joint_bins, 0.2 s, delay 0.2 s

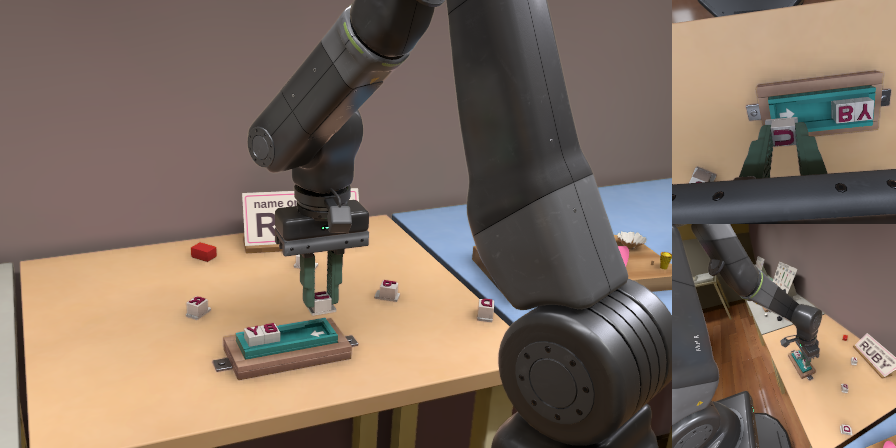R joints -28 32 104 0 44 26, 447 127 82, 0 -1 -100, -3 100 -1, 22. Torso joints 479. Base. Camera -435 397 587, 87 -28 -40, -30 -95 3

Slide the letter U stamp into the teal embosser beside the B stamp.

127 128 128 127 128 59 0 128 128 128 128
